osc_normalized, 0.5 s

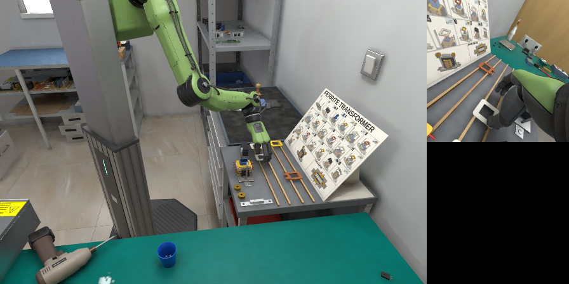R 267 -505 889, 6 -6 -100, -55 -83 2, 60, tips 15 10 124, 24 85 125, 6 84 125, -10 40 66. Base. Camera -518 -957 1519, 62 57 -54, 67 -74 -1

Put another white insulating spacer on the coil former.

[0.015, 0.008, 0.005, 0.036, 0.002, 0.213, -0.25, 0.000, 0.000, 0.000, 0.000, 0.000, 0.000, 0.000, 0.000, 0.000, 0.000, 0.000, 0.000, 0.000, 0.000, 0.000]
